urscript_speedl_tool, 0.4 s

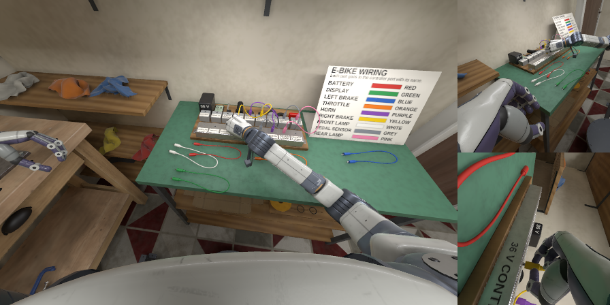R 41 465 528, 19 43 88, -96 -13 26, 1, tips 15 35 106, 19 56 107, 6 45 63, -10 43 56, -22 42 51. L -495 355 242, 50 84 -22, -61 15 -78, 24, tips 15 -28 124, 21 -66 125, 4 -66 125, -12 -67 122, -27 -69 109. Base. Camera 538, 0 79 61, 100 0 0

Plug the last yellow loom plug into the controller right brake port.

speedl(in_tool([0.008, -0.001, 0.004, 0.00, 0.00, 0.00]), a=5) # right
rq_move(255) # right
set_thumb([0.000, 0.000, 0.000]) # right
set_index([0.000, 0.000, 0.000]) # right
set_middle([0.000, 0.000, 0.000]) # right
set_ring([0.000, 0.000, 0.000]) # right
set_little([0.000, 0.000, 0.000]) # right
speedl(in_tool([0.000, 0.000, 0.000, 0.00, 0.00, 0.00]), a=5) # left
rq_move(193) # left
set_thumb([0.000, 0.000, 0.000]) # left
set_index([0.000, 0.000, 0.000]) # left
set_middle([0.000, 0.000, 0.000]) # left
set_ring([0.000, 0.000, 0.000]) # left
set_little([0.000, 0.000, 0.000]) # left
set_base([0.000, 0.000, 0.000])
